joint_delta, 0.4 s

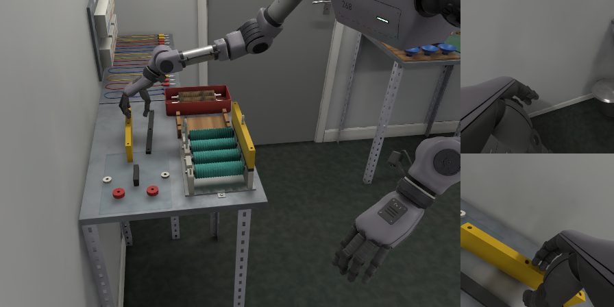R joints 11 33 65 38 -42 4, 515 -553 85, 6 11 -99, 95 -30 3, 41, tips 15 19 124, 23 74 126, 5 75 125, -13 75 122, -34 75 110. L joints -39 62 132 17 -50 51, 356 387 235, 0 0 -100, -100 0 0, 96, tips 15 12 123, 26 -105 124, 5 -106 125, -16 -106 122, -40 -102 103. Torso joints 668. Base. Camera 840 729 836, -39 -71 -58, -88 47 2

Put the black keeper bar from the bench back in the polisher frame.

R435526477639583473499t500500500i500500500m500500500r500500500l500500500 L501500500499500500500 B500500500
